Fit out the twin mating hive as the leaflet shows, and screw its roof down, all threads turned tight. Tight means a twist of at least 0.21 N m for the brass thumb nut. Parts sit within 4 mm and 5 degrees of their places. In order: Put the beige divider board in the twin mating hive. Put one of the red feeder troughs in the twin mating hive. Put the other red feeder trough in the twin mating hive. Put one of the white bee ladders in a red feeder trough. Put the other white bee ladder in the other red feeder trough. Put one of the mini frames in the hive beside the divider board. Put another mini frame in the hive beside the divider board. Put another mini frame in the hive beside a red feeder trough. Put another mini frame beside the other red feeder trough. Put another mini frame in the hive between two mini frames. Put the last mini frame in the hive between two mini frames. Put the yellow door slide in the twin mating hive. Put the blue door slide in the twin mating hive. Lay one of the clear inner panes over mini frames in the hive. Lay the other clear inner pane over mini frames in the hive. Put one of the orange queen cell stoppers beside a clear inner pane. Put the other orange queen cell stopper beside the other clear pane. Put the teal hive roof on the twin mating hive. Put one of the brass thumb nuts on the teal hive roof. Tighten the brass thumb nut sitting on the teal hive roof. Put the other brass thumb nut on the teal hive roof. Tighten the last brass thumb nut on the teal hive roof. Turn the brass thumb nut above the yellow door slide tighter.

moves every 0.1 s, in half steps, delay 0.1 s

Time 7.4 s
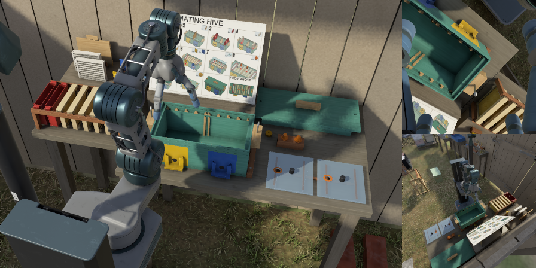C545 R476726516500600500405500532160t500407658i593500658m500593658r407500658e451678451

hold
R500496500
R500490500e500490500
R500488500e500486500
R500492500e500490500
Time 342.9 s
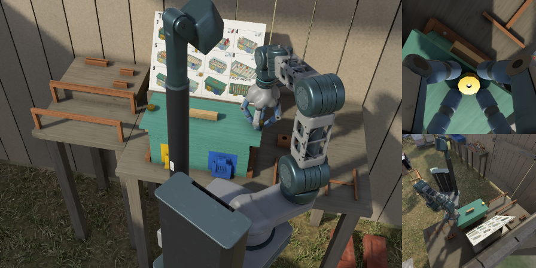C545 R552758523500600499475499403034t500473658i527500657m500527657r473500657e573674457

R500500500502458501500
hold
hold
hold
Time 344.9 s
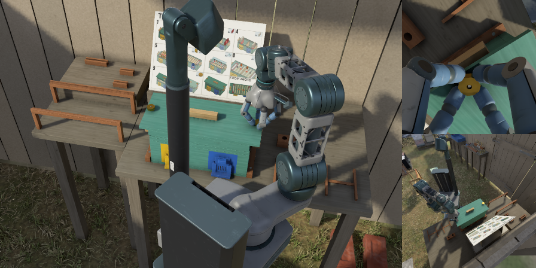C545 R552758523500600500401500511022t500480656i520500656m500521656r480500656e573674456

R500498500500604500500m500481490
R499498502500604500500
R500498500500606500500
R499498502500606500500
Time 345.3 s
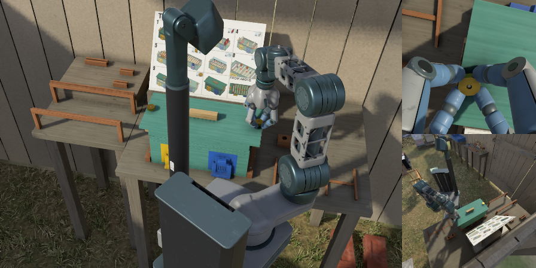C545 R552759523500600500436500577022t500480656i520500656m500521656r480500656e573674457

R499498502500606500500
R500498500500606500500
R500498500500606500500
R500498500500604500500
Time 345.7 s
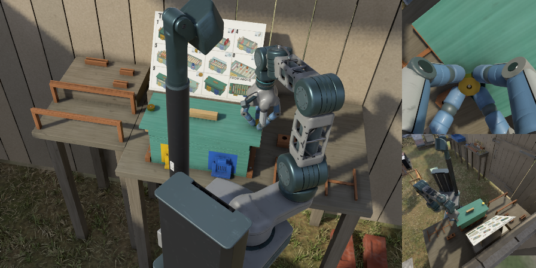C545 R552759523500600500509500600022t500480656i520500656m500521656r480500656e573674457

R502498501500604500500
R502498501500606500500
R502498501500606500500t500512494i482500491m500482491r517500491
R502498501500606500500
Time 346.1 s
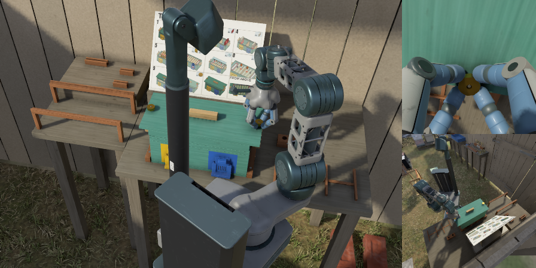C545 R552759523500600500576500565022t500480656i520500656m500521656r480500656e572674457

R500498500500606500500
R500498500500606500500e504500501
R500498500501604498500
R501498498501604498500
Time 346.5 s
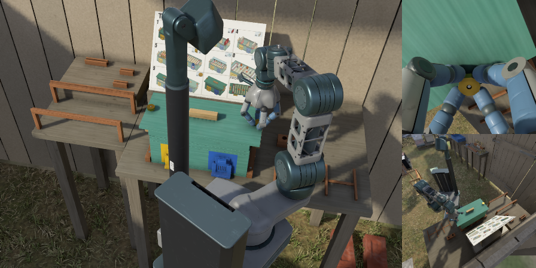C545 R552759523500600500600500493022t500480656i520500656m500521656r480500656e572674457

R500498500500606500500
R503498500500604500500
R501498498500590500500
R501498498500572500500
